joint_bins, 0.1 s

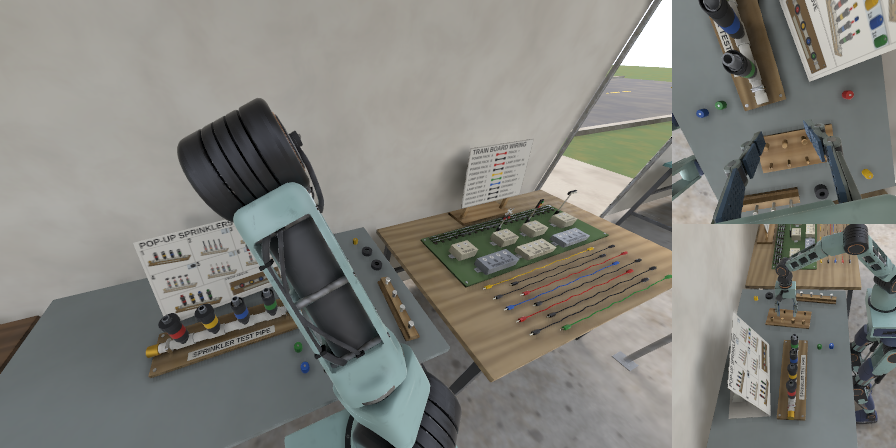R joints -36 34 -42 105 30 51 72, 508 37 188, 1 1 -100, 100 -3 1, 69. Torso joints 405. Base. Camera 1 106 754, 74 -27 -62, -34 -94 0

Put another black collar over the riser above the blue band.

142 130 133 126 127 126 102 128 128 128 128 128
